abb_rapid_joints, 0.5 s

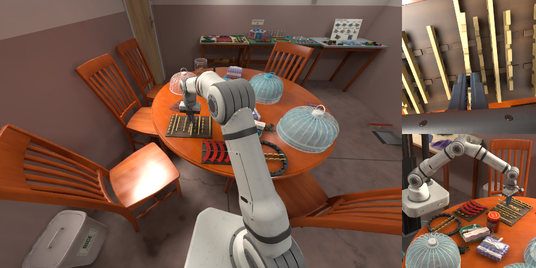R joints -37 42 74 0 65 30, 574 388 61, 0 -1 -100, 12 -99 1, 5. Torso joints 325. Camera 1 171 597, 66 18 -73, 26 -96 0
MoveAbsJ [-37.2,41.7,73.8,-0.4,64.8,30.3], vmax, fine, tool0;
g_MoveTo 4.7;
Set_torso [325.4];

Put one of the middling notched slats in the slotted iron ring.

MoveAbsJ [-32.4,29.5,93.9,-2.4,58.9,47.5], vmax, fine, tool0;
g_MoveTo 0.0;
